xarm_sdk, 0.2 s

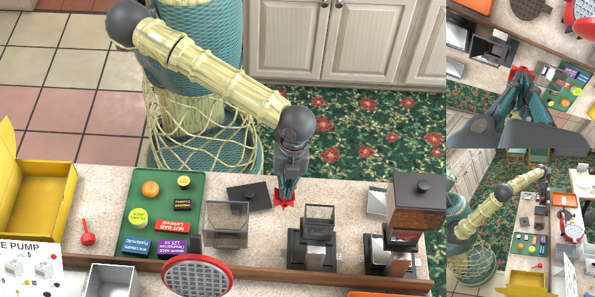R 853 -4 315, 8 -9 -99, -35 -94 6, 3. Camera 1559 -380 1555, -57 17 -80, 33 94 -3
arm.set_servo_cartesian([852.9, -4.0, 315.5, 176.7, -6.0, -20.0])
arm.set_gripper_position(21)

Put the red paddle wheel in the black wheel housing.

arm.set_servo_cartesian([886.3, 38.4, 321.4, 178.8, -5.6, -22.9])
arm.set_gripper_position(0)
